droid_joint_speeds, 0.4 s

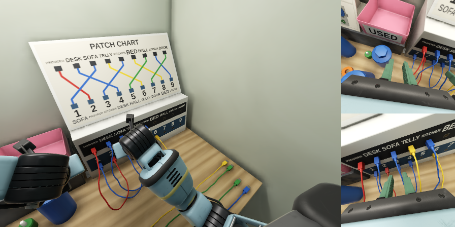R joints 48 -7 -29 103 -4 -94 20, 563 -25 180, 67 13 -73, 19 -98 -1, 25. L joints 133 28 -124 125 -120 79 -58, 484 167 223, 62 23 -75, 34 -94 -1, 25. Torso joints 482. Base. Head -22 34. Camera 141 -32 603, 77 -31 -56, -37 -93 0

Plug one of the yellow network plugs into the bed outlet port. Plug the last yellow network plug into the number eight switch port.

[-0.16, 0.29, 0.23, 0.44, -0.07, -0.26, 0.10, 0.77, -0.13, -0.39, 0.15, -0.15, 0.27, 0.33, 0.46, 0.77, 0.000, 0.000, 0.000, 0.000, 0.00, 0.00]
